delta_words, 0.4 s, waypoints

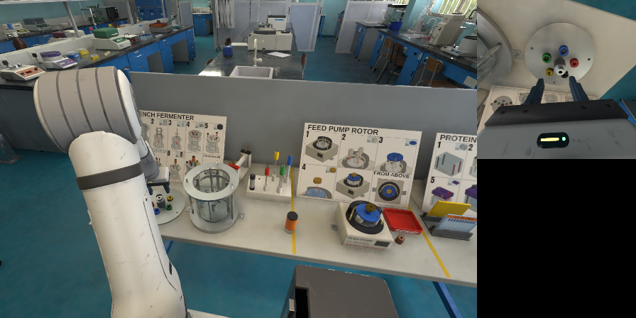R -292 585 580, -4 95 30, -99 0 -13, 50. Base. Head -80 37. Camera 1458, 0 60 80, 100 0 0

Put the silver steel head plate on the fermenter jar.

R left 8 down 12 ccw 1 B500500500 E500500
